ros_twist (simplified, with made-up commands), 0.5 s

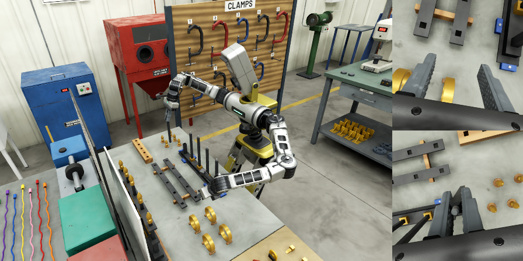R 441 -263 286, 34 -1 -94, -2 -100 0, 12. L 512 255 145, -1 -62 -79, -100 2 0, 55. Base. Camera 955 956 1019, -43 -73 -53, -85 53 -4

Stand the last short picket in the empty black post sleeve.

right_twist: {linear: {x: -0.140, y: 0.093, z: -0.001}, angular: {x: 0.00, y: 0.00, z: 0.00}}
right_gripper: {position: 0.000}
left_twist: {linear: {x: 0.000, y: 0.000, z: 0.000}, angular: {x: 0.00, y: 0.00, z: 0.00}}
left_gripper: {position: 0.055}
cmd_vel: {linear: {x: 0.000, y: 0.000}, angular: {z: 0.000}}
